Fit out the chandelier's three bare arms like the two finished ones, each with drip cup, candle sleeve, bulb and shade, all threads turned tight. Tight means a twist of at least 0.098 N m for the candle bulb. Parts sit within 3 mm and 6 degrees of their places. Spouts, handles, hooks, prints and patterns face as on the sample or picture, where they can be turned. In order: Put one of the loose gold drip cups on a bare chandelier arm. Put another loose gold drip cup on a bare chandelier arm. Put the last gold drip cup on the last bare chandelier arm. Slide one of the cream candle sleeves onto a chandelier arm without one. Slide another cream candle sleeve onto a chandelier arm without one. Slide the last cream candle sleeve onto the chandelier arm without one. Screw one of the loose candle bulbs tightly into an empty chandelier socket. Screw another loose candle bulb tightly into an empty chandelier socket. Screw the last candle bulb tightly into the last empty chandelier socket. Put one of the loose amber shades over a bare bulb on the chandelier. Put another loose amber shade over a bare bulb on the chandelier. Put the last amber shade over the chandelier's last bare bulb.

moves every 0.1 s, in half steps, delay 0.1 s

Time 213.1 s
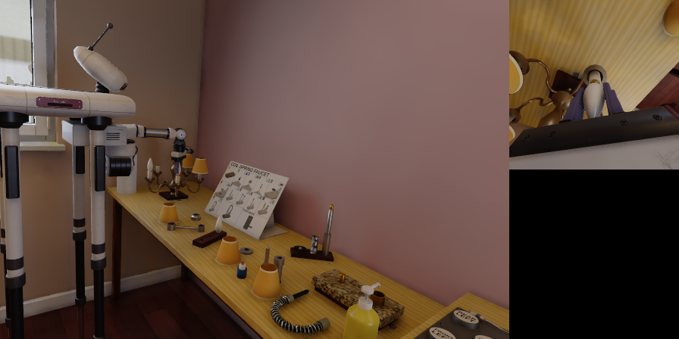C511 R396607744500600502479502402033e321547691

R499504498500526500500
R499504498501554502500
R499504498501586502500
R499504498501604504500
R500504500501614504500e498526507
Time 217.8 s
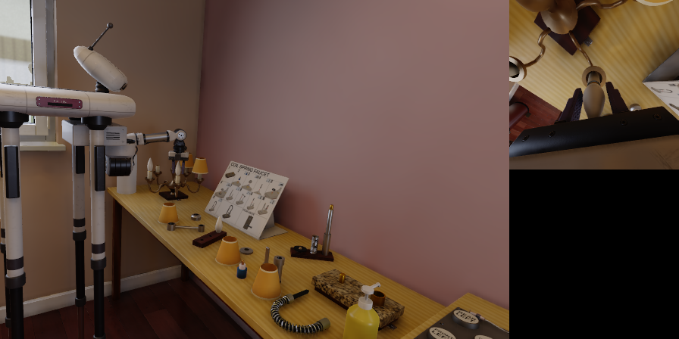C511 R396608744500600502599500515042e320562694

R500500500501384498500
R498500501501384496500
R500500500499384496500
R500500500499384496500
R502500499499384498500e499494498
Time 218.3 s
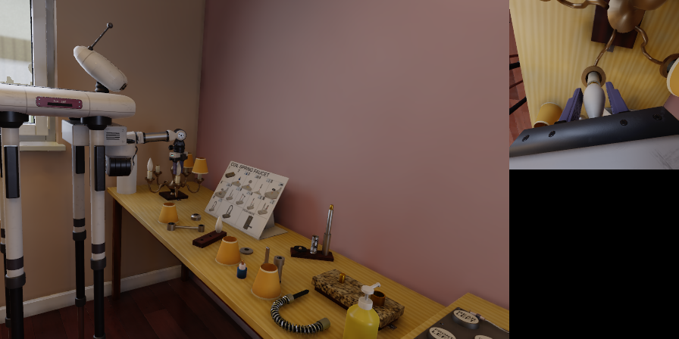C511 R396608744500600502541498591042e320560694

R500500500499384498500
R500500500499384496500
R500500500501384496500
R499500498501382498500
R500500500499382498500e502492499
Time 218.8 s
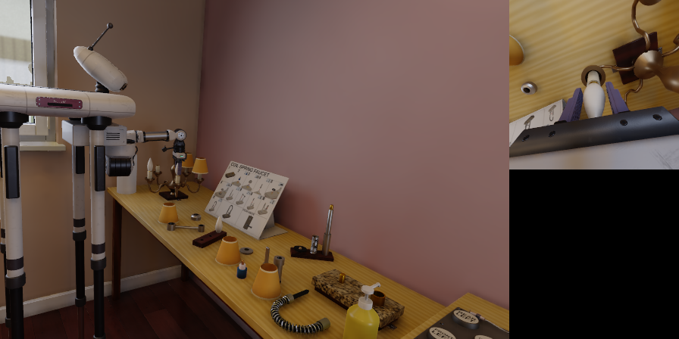C511 R396608744500600502445498584042e320557693

R500500500499384496500
R500500500499384496500
R500500500499384498500
R500500500499384498500
R502500499501384498500
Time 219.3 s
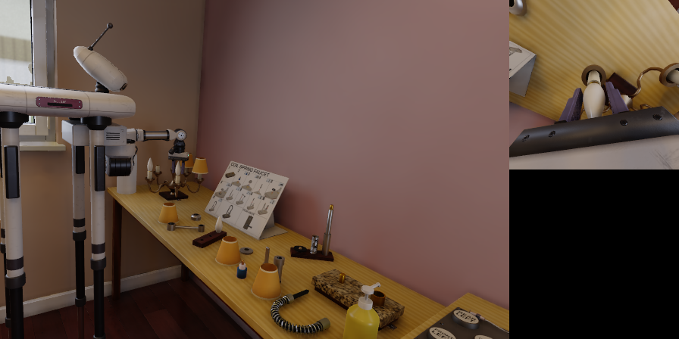C511 R396608744500600502400500498042e320555693

R500500500501384498500e499492498
R500500500499384496500
R500500500499384496500
R500500500499384496500
R500500500499384498500
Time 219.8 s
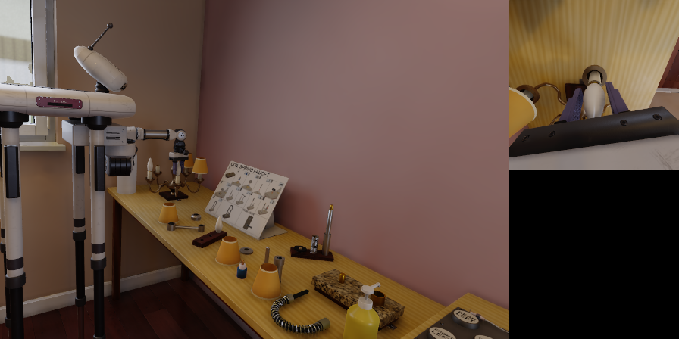C511 R396608744500600502447502415042e320552692

R500500500499392498500
R500500500499410498500
R500500500499438498500
R500500500500470500500
hold
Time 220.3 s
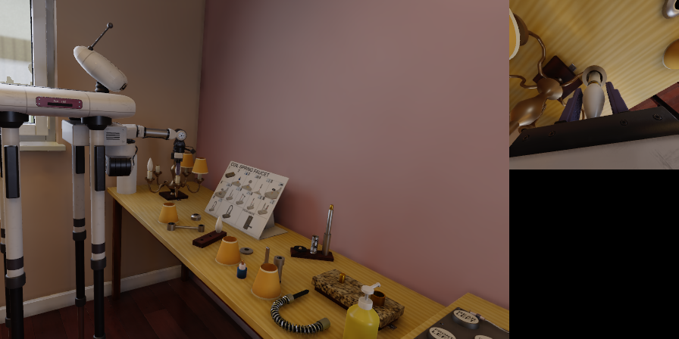C511 R396608744500600502520502402042e321547691

R500500500500500500500
R500500500500500500494
hold
hold
R500500500500500500494
hold
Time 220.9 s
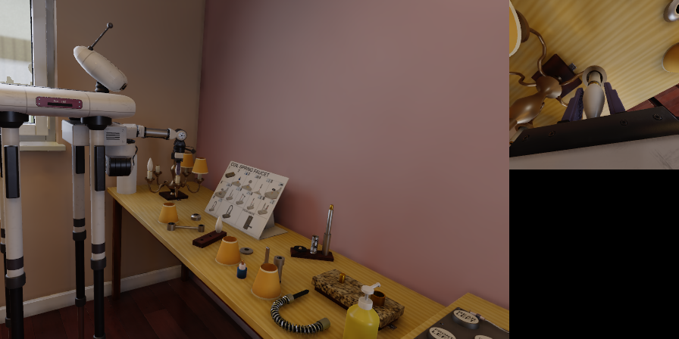C511 R396608744499600502521502402036e321547691

R499500498500500500494
hold
R499500498500500500494
R499500498500514500500
R499500498500540500500
R499500498501572502500
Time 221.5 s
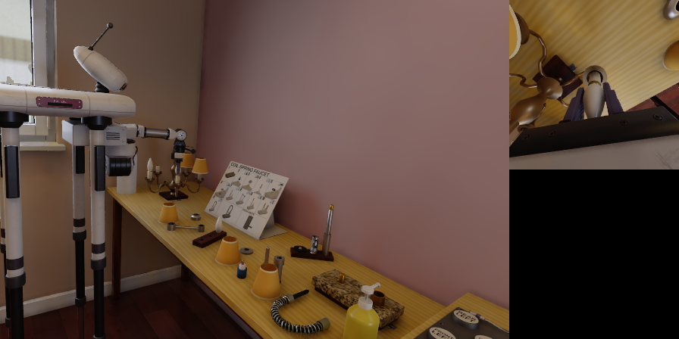C511 R396608744500600502515502401032e321547691

R499500498501596502500
R500500500501612502500
R500500500501616504500
R500500500501616504500
R500500500501616504500
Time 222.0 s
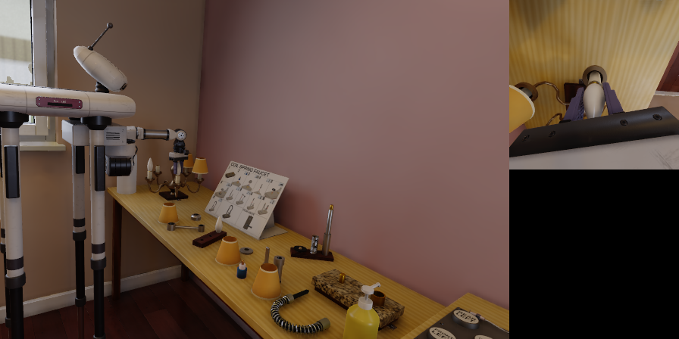C511 R396608744500600502435502424032e320551692

R500500500501618504500e499522504
R500500500502616506500
R500500500502616506500
R501500502502616506500
R501500502502618506500
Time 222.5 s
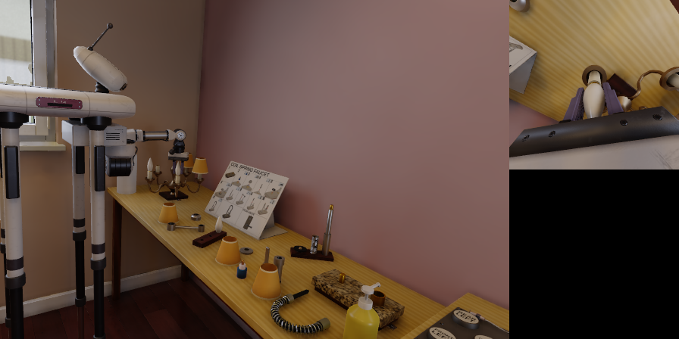C511 R396608744501600502401501514032e320555693

R501500502504616505500
R501500502504616505500
R501500502504616507500
R501500502504618507500
R501500502506618505500
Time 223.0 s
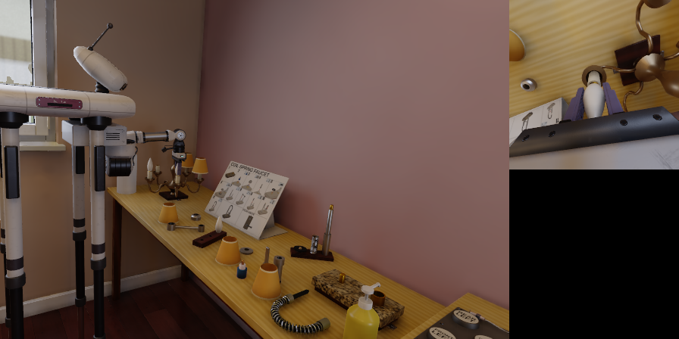C511 R396609744501600500459500591032e320559694

R502500501506616505500
R502500501506616505500
R502500501505616503500
R502498499505616503500
R502498499504616501500
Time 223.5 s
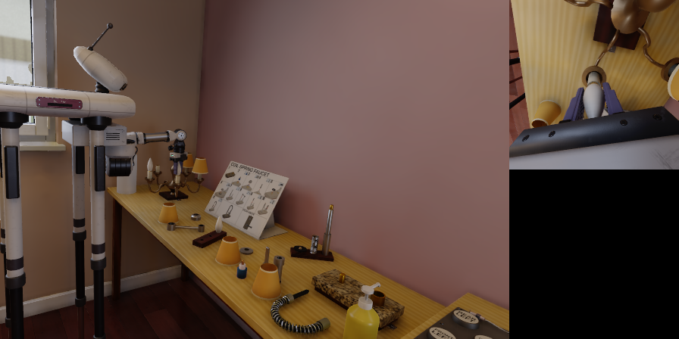C511 R396609744500600500554500584032e321560694

R502498499502618501500
R502498499502618501500
R502498499502616501500
R500498500503616503500
R499498498503616503500
